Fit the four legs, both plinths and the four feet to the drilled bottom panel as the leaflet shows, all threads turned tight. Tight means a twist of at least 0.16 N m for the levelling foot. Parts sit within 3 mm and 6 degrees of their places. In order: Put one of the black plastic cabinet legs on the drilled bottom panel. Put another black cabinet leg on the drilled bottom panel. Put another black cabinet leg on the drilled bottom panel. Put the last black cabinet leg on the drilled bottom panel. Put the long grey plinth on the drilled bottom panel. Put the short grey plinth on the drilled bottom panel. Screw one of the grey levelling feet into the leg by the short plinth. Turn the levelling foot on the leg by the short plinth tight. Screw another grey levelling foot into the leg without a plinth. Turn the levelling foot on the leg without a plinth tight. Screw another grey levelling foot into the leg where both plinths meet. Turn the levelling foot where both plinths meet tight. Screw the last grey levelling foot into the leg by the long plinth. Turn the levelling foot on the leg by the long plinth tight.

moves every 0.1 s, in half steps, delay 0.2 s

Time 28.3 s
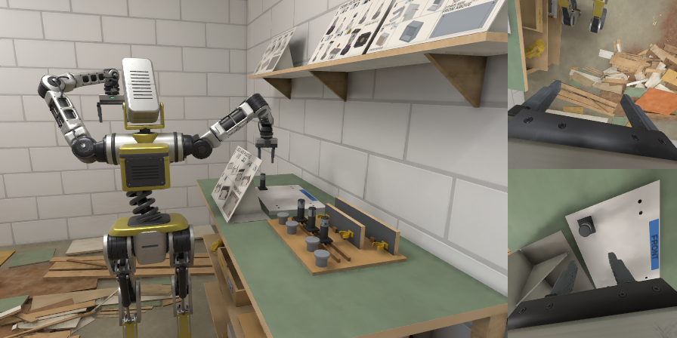C513 R519590674499600498599501514058e504512608 L332536652500600500404500473110e298497590

R535504406498488499500
R532502417498490499500
R523502440497494501500
R515502465497496501500
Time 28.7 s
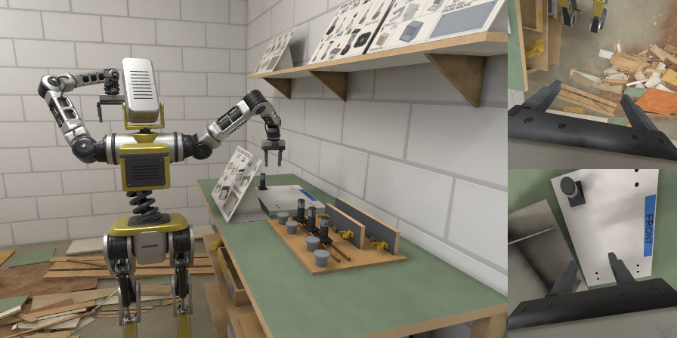C513 R527590653500600498597501523058e502509592 L332536652500600500404500473110e298497590

R507502486
hold
R500498500500500500500
hold
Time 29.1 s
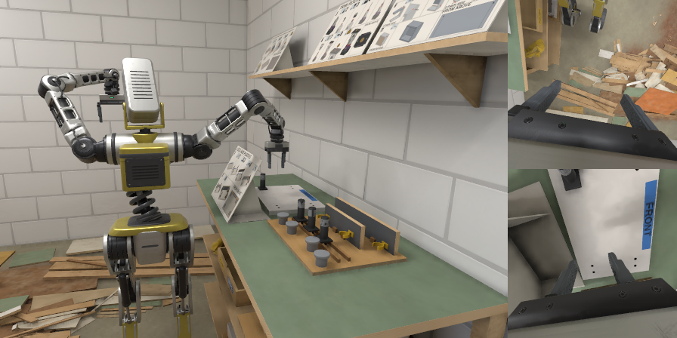C513 R529590649499600497597502524058e502509589 L332536652500600500404500473110e298497590

B497500500
B489500500
B479500500
B468500501
